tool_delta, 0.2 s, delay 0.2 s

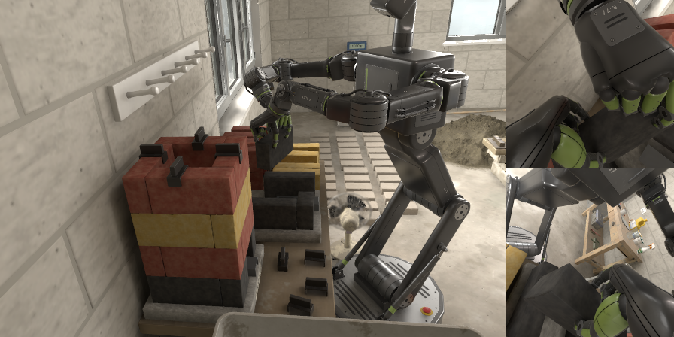R 58 503 1298, -12 96 -23, 87 -1 -49, 32, tips 16 15 124, 16 79 125, 6 45 62, -10 43 56, -22 42 51. L 8 503 1213, 0 100 0, 87 0 -50, 32, tips 16 -14 125, 17 -77 126, 7 -45 63, -10 -43 56, -22 -42 51. Base. Camera 813, -3 44 90, 100 7 0

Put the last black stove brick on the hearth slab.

R475455531494499475485t500531492i503469492m500500500r500500500l500500500 L471478526500500474485t502469492i502531492m500500501r500501500l501501501 B500500500
